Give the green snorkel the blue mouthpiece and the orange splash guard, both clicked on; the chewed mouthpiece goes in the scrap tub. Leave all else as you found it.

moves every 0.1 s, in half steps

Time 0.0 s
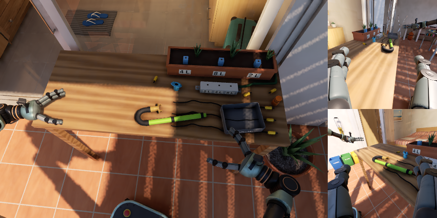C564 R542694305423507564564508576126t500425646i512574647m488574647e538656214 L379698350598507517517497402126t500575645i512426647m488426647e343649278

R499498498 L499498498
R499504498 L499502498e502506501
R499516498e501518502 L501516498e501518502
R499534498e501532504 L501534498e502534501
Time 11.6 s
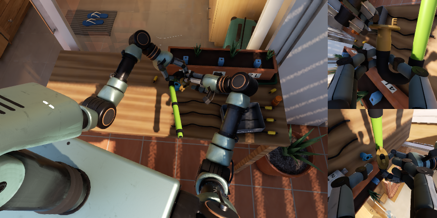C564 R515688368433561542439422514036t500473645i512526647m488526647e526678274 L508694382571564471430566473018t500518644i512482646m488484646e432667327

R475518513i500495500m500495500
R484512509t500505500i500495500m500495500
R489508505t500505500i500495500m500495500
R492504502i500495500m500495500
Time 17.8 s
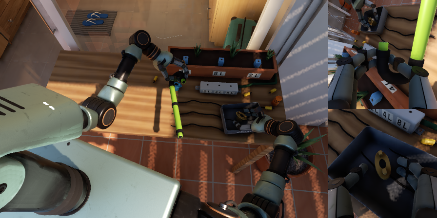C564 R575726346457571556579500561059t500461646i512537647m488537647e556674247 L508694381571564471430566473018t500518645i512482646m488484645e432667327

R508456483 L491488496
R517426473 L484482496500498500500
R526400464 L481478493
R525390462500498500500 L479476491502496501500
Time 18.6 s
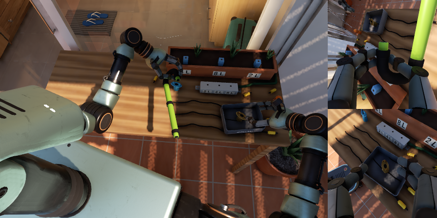C564 R576695340454570555575498566059t500461646i512538647m488538647e569665237 L501687380572565475430566472018t500518645i512482646m488484645e428671325

R392500575507480502500 L466494505509498495500
R390510575507484502500 L466502505509498495500
R394518568505486503500 L470504504509498495500
R393524566503488503500 L476506502509498495500
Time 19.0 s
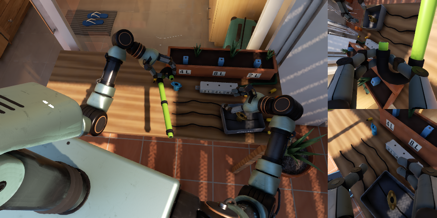C564 R554696356446566551566496575059t500461646i512538647m488538647e553675255 L495687381574564481433570475018t500518645i512482646m488484645e422674323

R395530565501488504500 L479508506509500495500
R395532565501490504500 L483510507509500494500
R399536564501492502500 L485512506509500494500
R408540558499494502500 L489512505509498495500
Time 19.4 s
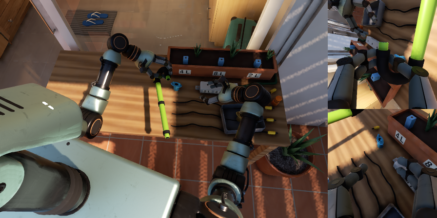C564 R533704370440565547561498580059t500461646i512538647m488538647e536678269 L491690383577563485436574480018t500518645i512482646m488484645e418676321

R420544550497496503500 L491512505507498496500
R436544538 L493510504505500497500
R450540530500498500500 L495508503505500497500
R463532522 L496506501
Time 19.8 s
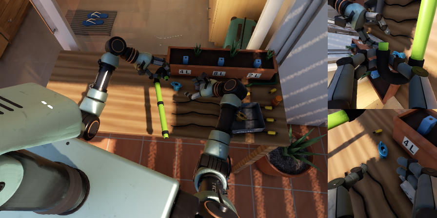C564 R518713379438564545558500581059t500461646i512538647m488538647e525676278 L490692385579561489438577483018t500518645i512482646m488484645e415678320

R474522517500500500500 L498504499503500497500
R484514509 L499502498
R492506502 L499500498502500499500
hold
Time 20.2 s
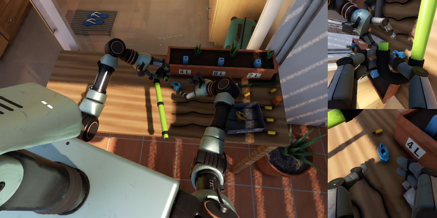C564 R514717382438564544558500581059t500461646i512538647m488538647e523675281 L489693385579560490439578484018t500518645i512482646m488484645e414678319

hold
L499496498
hold
R501498498
R503496497 L501496498
hold
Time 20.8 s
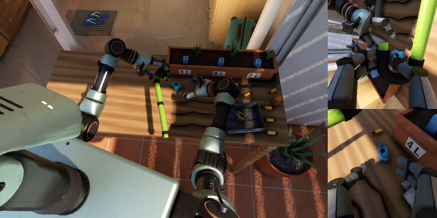C564 R514717382438565545558500581059t500461646i512538647m488538647e523675281 L490693385579560490439578484018t500518645i512482646m488484645e414678319

hold
R499498498
hold
R494502502t500505500i500495500m500495500
R480514512
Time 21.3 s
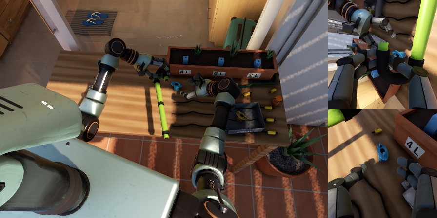C564 R514717382438565545558500581058t500462646i512537647m488537647e523674281 L490693385579560490439578484018t500518645i512482646m488484645e415678319

R468528521t500505500i500495500m500495500
R462534527t500505500i500495500m500495500
R462532527t500505500i500495500m500495500
R468526521t500506500i500495500m500495500
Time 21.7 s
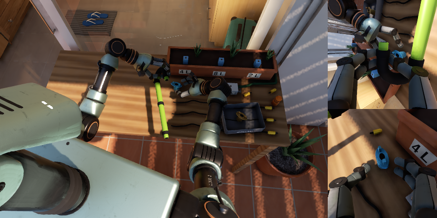C564 R507724388438564544558500581046t500468646i512531647m488531647e521671286 L490693385579560490439578484018t500518645i512482646m488484645e415678319

R475522513t500506500i500495500m500495500
R484516509500502500500t500506500i500495500m500495500
R489508505t500506500i500495500m500495500
R494502502t500506500i500495500m500495500
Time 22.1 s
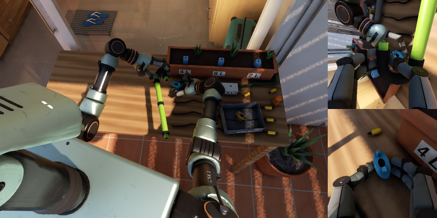C564 R503728390438564545559500581033t500475646i512525647m488525647e520668290 L490693385579560490439578484018t500518645i512482646m488484645e415678319

Rt500506500i500495500m500495500
Rt500506500i500495500m500495500
Rt500506500i500495500m500495500
Rt500501500i500495500m500499500
